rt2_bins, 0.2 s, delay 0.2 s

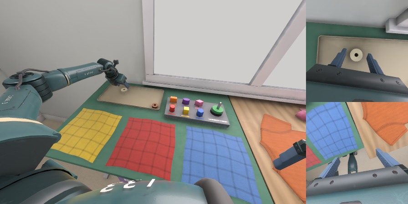R 328 -257 965, 0 0 -100, 0 -100 0, 110. L 617 484 832, 50 2 -86, 2 -100 -1, 62. Base. Head 24 41. Camera 106 34 1255, 69 31 -66, 41 -91 0

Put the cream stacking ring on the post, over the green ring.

0 128 128 128 128 128 128 0 129 128 121 130 129 128 118 128 128 128 128 128
